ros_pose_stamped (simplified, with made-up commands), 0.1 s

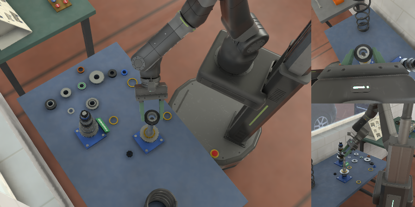R 232 421 253, -40 58 -71, 82 57 0, 56. Base. Camera 85 864 1397, 13 -39 -91, -89 -46 7
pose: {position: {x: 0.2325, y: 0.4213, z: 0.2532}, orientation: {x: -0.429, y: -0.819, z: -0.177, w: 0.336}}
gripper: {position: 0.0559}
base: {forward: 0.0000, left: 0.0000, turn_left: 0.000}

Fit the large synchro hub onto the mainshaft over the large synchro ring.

pose: {position: {x: 0.2324, y: 0.4213, z: 0.2215}, orientation: {x: -0.429, y: -0.819, z: -0.178, w: 0.337}}
gripper: {position: 0.0395}
